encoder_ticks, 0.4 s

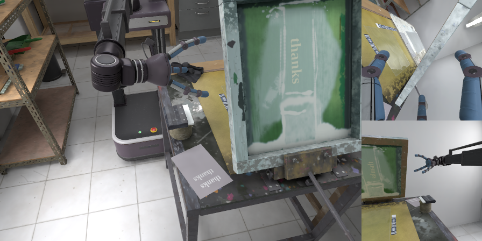R joints 4 186 208 78 -105 -34, 833 175 324, -20 96 -19, 83 27 50, 142, tips 0 -81 147, 71 41 146, -71 41 146. Torso joints 648. Camera 1415 21 678, -72 13 -68, 20 98 -2
2097,186,208,2941,848,1667,142,0,-81,147,71,41,146,-71,41,146,648

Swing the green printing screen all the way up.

2098,184,206,2940,851,1668,142,0,-82,147,71,41,146,-71,41,146,648
